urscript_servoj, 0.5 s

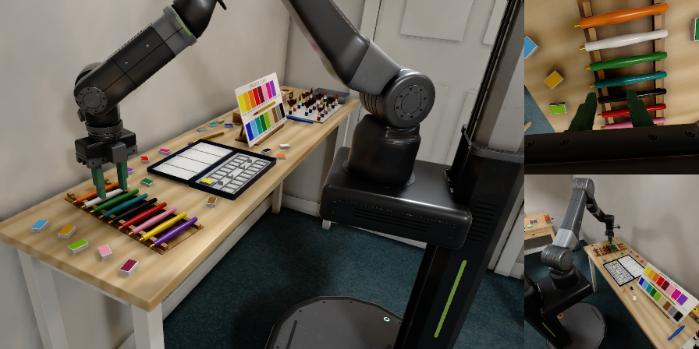R joints -31 59 70 0 51 52, 601 255 75, 0 0 -100, -35 -94 0, 41. Torso joints 480. Base. Camera 98 857 497, 24 -86 -45, -95 -31 7
servoj([-0.5495, 1.0316, 1.2160, -0.0011, 0.8924, 0.9105])
rq_move(161)
set_torso([0.480])
set_base([0.000, 0.000, 0.0000])

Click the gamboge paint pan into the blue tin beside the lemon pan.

servoj([-0.6212, 1.2064, 0.8856, -0.0029, 1.0422, 0.4607])
